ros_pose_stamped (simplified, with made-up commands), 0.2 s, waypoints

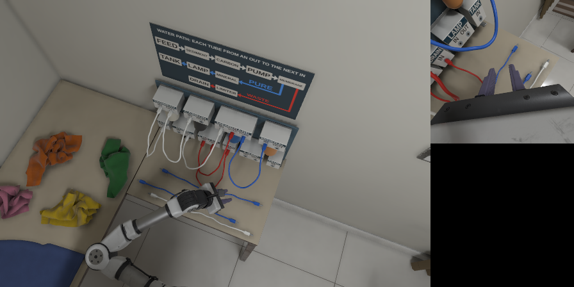R 679 -30 154, 43 -54 -72, -79 -61 0, 29. Base. Camera 302 -85 1535, 39 10 -91, 24 -97 -1
pose: {position: {x: 0.6786, y: -0.0299, z: 0.1540}, orientation: {x: 0.834, y: -0.408, z: 0.335, w: 0.163}}
gripper: {position: 0.0293}
base: {forward: 0.0000, left: 0.0000, turn_left: 0.000}

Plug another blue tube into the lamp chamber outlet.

pose: {position: {x: 0.6780, y: -0.0614, z: 0.1089}, orientation: {x: 0.805, y: -0.455, z: 0.329, w: 0.189}}
base: {forward: 0.0002, left: 0.0000, turn_left: 0.000}
